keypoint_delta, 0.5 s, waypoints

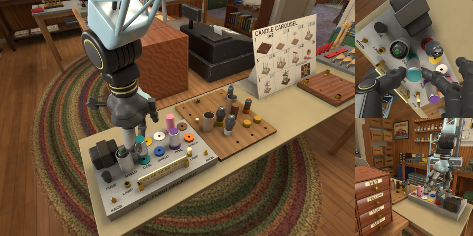R -124 419 364, 1 100 3, 9 -3 100, 27, tips 0 -26 174, 30 94 176, 0 24 177, -30 95 176. Camera 560, -2 68 73, 100 3 0

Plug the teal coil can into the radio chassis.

R500509499500500516498501486t500535483i500500500m500449470r500501500
